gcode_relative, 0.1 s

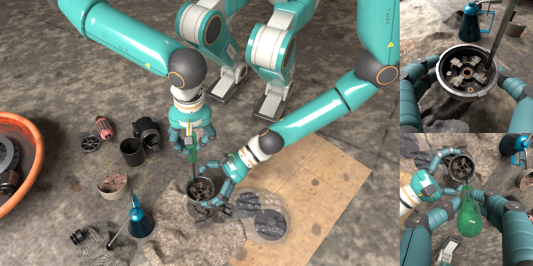R 486 61 265, -1 -2 -100, 57 -82 1, 13, tips 0 -14 144, 12 13 146, -12 18 146. L 494 84 81, 72 -49 -49, -57 -82 -2, 72, tips 0 46 145, 12 -43 146, -12 -43 146. Camera 828 325 846, -51 -36 -78, -54 84 -4

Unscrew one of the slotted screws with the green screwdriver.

T1 G91 G1 X-0.4 Y0.3 Z0.6 A-0.1 B0.2 C11.3 S0.0
T2 G91 G1 X0.5 Y-0.6 Z-0.3 A0.3 B0.0 C-1.3 S57.5
